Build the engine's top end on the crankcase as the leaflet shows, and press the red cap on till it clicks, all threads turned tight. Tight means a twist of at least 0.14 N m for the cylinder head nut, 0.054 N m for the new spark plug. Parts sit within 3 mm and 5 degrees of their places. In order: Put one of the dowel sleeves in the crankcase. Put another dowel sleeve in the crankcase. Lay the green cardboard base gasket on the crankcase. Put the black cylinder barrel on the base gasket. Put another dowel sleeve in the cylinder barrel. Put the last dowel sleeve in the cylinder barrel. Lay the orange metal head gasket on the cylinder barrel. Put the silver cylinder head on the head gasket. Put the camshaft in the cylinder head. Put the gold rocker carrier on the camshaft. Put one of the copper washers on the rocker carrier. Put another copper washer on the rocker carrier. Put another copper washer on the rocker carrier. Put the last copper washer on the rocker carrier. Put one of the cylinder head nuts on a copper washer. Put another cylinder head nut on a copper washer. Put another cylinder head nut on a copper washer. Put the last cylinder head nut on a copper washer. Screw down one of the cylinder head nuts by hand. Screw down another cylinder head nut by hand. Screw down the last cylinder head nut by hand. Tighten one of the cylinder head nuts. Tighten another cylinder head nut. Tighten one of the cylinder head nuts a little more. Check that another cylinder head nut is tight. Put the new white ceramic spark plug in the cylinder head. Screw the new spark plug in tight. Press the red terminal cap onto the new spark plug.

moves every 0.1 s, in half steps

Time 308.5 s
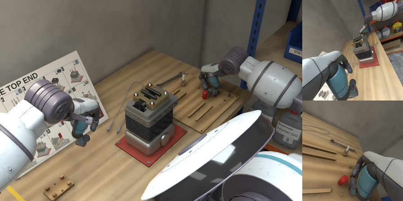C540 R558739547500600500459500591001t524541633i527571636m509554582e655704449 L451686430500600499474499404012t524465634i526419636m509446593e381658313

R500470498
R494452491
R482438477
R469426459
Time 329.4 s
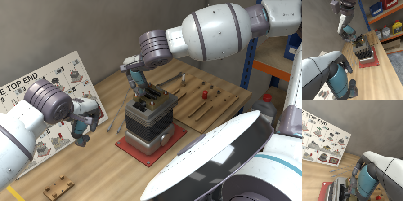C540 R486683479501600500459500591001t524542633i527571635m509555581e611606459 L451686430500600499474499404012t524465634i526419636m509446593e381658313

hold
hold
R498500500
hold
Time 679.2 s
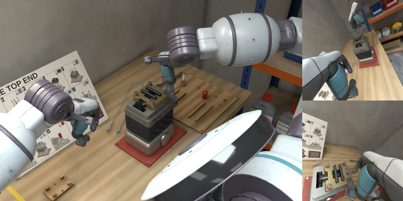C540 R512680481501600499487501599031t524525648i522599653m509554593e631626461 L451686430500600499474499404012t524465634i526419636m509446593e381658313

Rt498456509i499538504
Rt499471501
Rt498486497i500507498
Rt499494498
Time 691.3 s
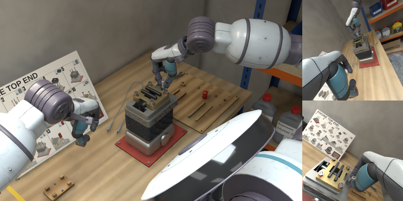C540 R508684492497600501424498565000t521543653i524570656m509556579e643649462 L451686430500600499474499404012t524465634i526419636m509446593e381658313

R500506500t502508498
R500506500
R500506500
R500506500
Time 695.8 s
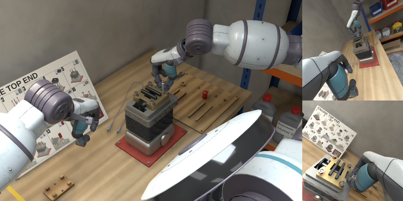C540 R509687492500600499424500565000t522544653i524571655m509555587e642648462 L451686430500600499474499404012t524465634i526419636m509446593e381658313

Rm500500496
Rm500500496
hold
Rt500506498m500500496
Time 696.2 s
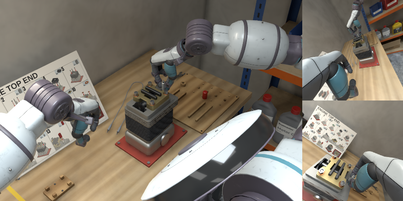C540 R509687492500600499424500565000t522544653i524571655m509555582e642648462 L451686430500600499474499404012t524465634i526419636m509446593e381658313

hold
hold
Rm500501498
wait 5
Ri501495498m500500501
Rt500497500i501503500m500500502
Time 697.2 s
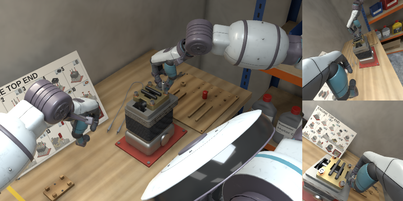C540 R509687492500600499424500565000t521544653i524571655m509556579e642648462 L451686430500600499474499404012t524465634i526419636m509446593e381658313

Rt499495500i501505500m500500503
Rt495497500i504503500m500500503
Rt491501500i508499500m500500503
Rt488506500i510495500m500500503
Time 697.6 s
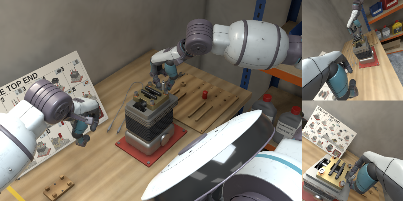C540 R509687492500600499424500565003t515541653i531573655m509556583e642648462 L451686430500600499474499404012t524465634i526419636m509446593e381658313

Rt491507500i509493500
Rt497507500i503493500m500500502
Rt504508500i498492499
Rt508508499i495491498
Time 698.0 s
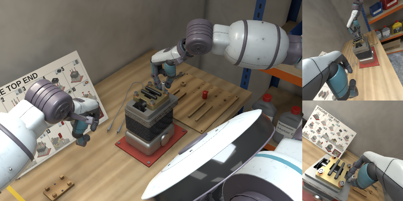C540 R509687493500600499424500565000t511550653i535566655m509556585e642648462 L452686430500600499474499404012t524465634i526419636m509446593e381658313

Rt508505499i496494498m500500501
hold
Rt507502500i497495498
Ri496496498m500500501
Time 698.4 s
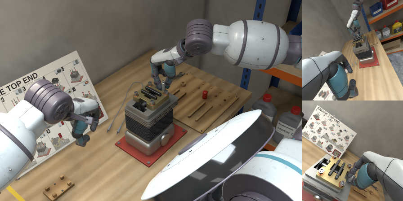C540 R509688492500600499424500565000t512550652i532567655m509556586e642648462 L451686430500600499474499404012t524465634i526419636m509446593e381658313

Rt509502499i496496498
Rt509502498i495495497
Rt510503498i496494497
Rt510505498i497494497
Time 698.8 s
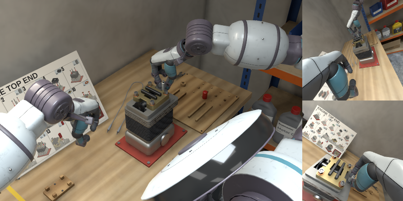C540 R509688492500600499424501565000t517546652i526570655m509556587e642648462 L451686430500600499474499404012t524465634i526419636m509446593e381658313

hold
Rt504498500i498501500
Rt503495500i499503500
Rt503494500i499505500
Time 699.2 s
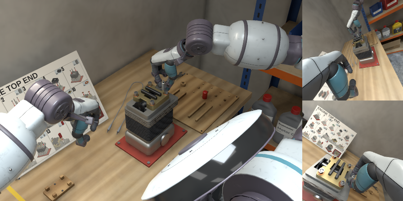C540 R509687492500600499424500565002t522542653i524573655m509556587e642648462 L452686430500600499474499404012t524465634i526419636m509446593e381658313

Rt499496500i502503500
Rt493500500i507500500
Rt488505500i511496500
Rt488508500i511493500
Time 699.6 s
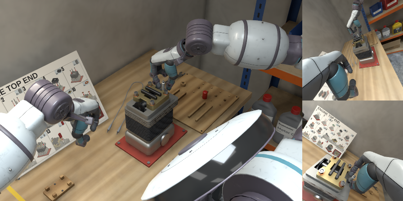C540 R509687492500600499424500565002t513542653i533572655m509556587e642648462 L452686430500600499474499404012t524465634i526419636m509446593e381658313

Rt493508500i506493500
Rt501508500i500492499
Rt506508499i495491497
Rt508507499i495491498
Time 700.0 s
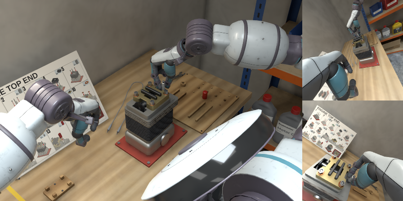C540 R509687492500600499424500565000t512551652i534566655m509556587e642648462 L451686430500600499474499404012t524465634i526419636m509446593e381658313

Rt506503500i496495499
Rt507502500i497495498
Rt508502499i497496497
Rt508502499i496496497
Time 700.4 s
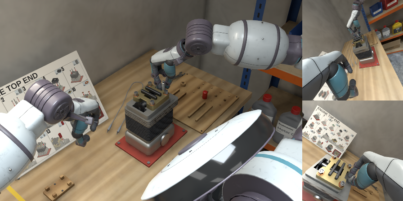C540 R509688492500600499424500565000t513550652i531568655m509556587e642648462 L451686430500600499474499404012t524465634i526419636m509446593e381658313

Rt509502498i496495497
Rt509503499i496494498
Rt509504498i496494498
Rt509505498
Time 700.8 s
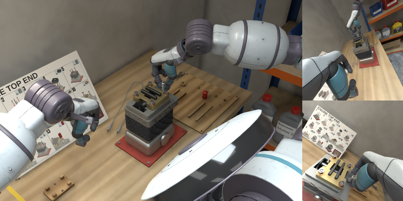C540 R509688492500600499424500565000t518546652i525570655m509556587e642648462 L452686430500600499474499404012t524465634i526419636m509446593e381658313

Rt508506498
Rt504497500i500502500
Rt503494500i500505500
Rt501495500
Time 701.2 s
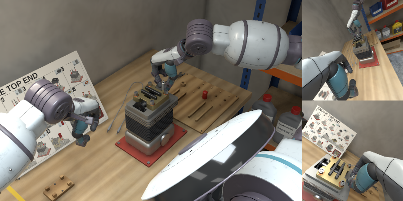C540 R509687492500600499424500565003t522541652i524573655m509556587e642648462 L452686430500600499474499404012t524465634i526419636m509446593e381658313

Rt495498500i505502500
Rt489503500i509498500
Rt487507500i511494500
Rt491508500i508493499
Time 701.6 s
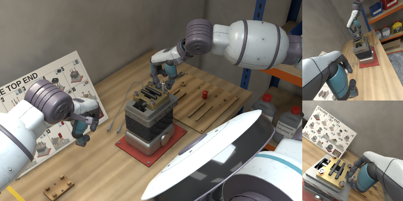C540 R509687492500600499424500565000t510544653i535571655m509556587e642648462 L451686430500600499474499404012t524465634i526419636m509446593e381658313

Rt498507500i502493499
Rt504508499i497492498
Rt508508499i495491498
Rt508504500i496494499
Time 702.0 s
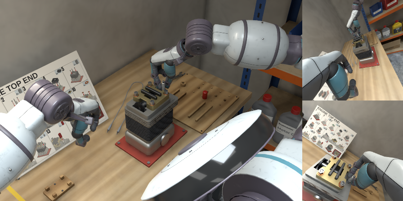C540 R509687492500600500424500565000t512551652i533566655m509556587e642648462 L451686430500600499474499404012t524465634i526419636m509446593e381658313

hold
Rt507502500i497495498
Rt508502499i497495497
Rt509502498i496495497
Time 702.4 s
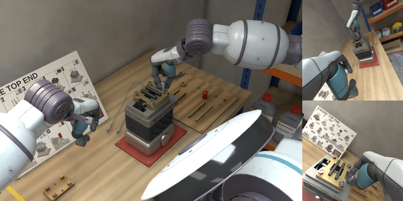C540 R509687492500600499424500565000t513549653i531567655m509556587e642648462 L451686430500600499474499404012t524465634i526419636m509446593e381658313

Rt510503498i496495497
Rt510504498i496494497
Ri497494498
Rt508506498
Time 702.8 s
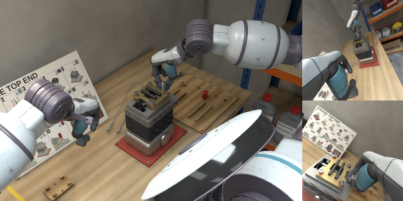C540 R509688493500600499424500565000t519546652i525570655m509556587e642648462 L452686430500600499474499404012t524465634i526419636m509446593e381658313

Rt505498500i499501500
Rt503495500i499504500
Rt502494500i499505499
Rt498497500i503503500
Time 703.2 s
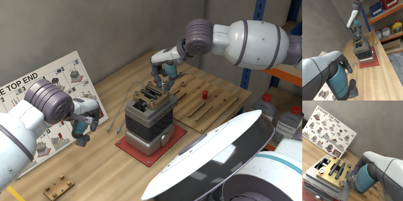C540 R509687492500600499424500565005t522540652i524574655m509556587e642648462 L451686429500600499474499404012t524465634i526419636m509446593e381658313

Rt492500500i508500500
Rt487505500i511495500
Rt488508500i510493500
Rt495508500i505493500
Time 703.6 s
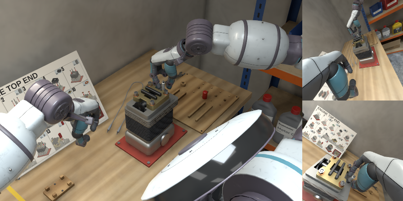C540 R509687493500600500424500565000t508545653i536571655m509556587e642648462 L452686430500600499474499404012t524465634i526419636m509446593e381658313

Rt502508500i499492499
Rt507508499i495490497
Rt508505500i495493498
hold
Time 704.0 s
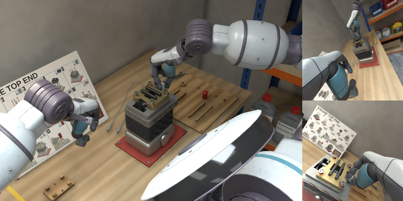C540 R509687492500600500424500565000t512551652i533566655m509556587e642648462 L451686430500600499474499404012t524465634i526419636m509446593e381658313

Rt507502499i497495498
Rt508502499i497496498
Rt508502499i496496498
Rt509503499i496495498
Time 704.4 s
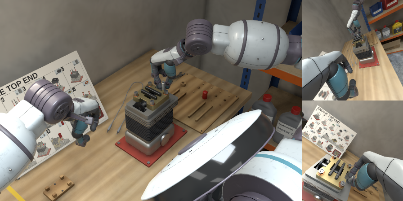C540 R509688492500600499424500565000t514548652i529569655m509556587e642648462 L451686430500600499474499404012t524465634i526419636m509446593e381658313

Rt510504498i496494497
Rt510505498i497494497
Rt509506498
Rt505498500i498501500
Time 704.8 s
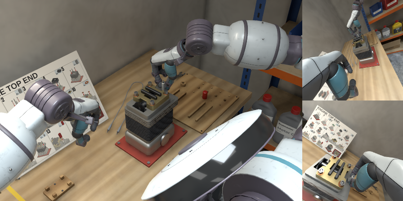C540 R509688493500600499424500565000t519545653i525570655m509556587e642648462 L452686430500600499474499404012t524465634i526419636m509446593e381658313

Rt503496500i499503500
Rt502494500i499505500
Rt500496500i501503500
Rt494499500i506501500
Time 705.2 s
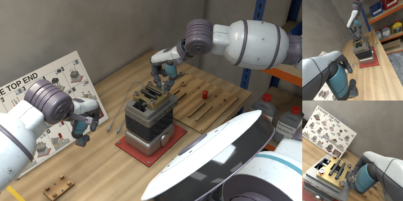C540 R509687492500600500424500565005t521540653i525575655m509556587e642648462 L451686429500600499474499404012t524465634i526419636m509446593e381658313

Rt489504500i510497500
Rt487507500i511494500
Rt492508500i507493500
Rt499508500i501493499
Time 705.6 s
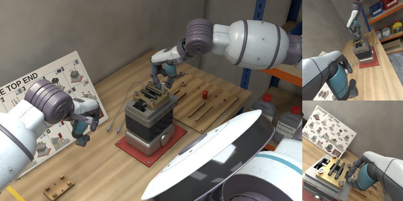C540 R509687493500600500424500565000t508547653i537570656m509556587e642648462 L452686430500600499474499404012t524465634i526419636m509446593e381658313

Rt506508499i497491498
Rt508508499i495491498
Rt507503500i496494499
Rt507502500i497495498
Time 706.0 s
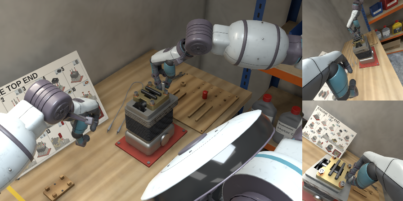C540 R509687492500600500424500565000t512551653i533566656m509556587e642648462 L451686430500600499474499404012t524465634i526419636m509446593e381658313

Ri497496497
Rt508502499
Rt509502498i496495497
Rt510503498i496495498
